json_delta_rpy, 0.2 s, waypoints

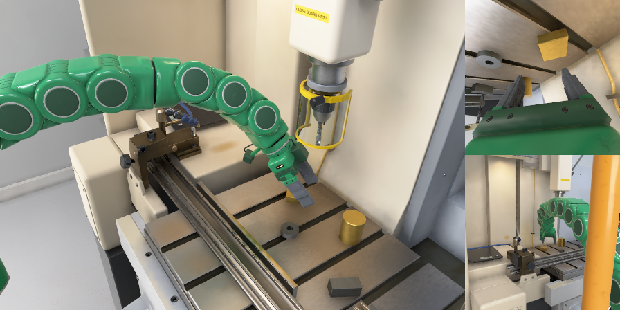R 887 380 56, 60 -3 -80, 6 100 0, 74. Camera 865 -332 622, -18 81 -56, 98 21 0

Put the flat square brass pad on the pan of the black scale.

{"arm": {"position": {"x": -8.9, "y": 7.1, "z": -0.8}, "rotation": {"roll": 0.1, "pitch": 4.1, "yaw": 0.5}}}
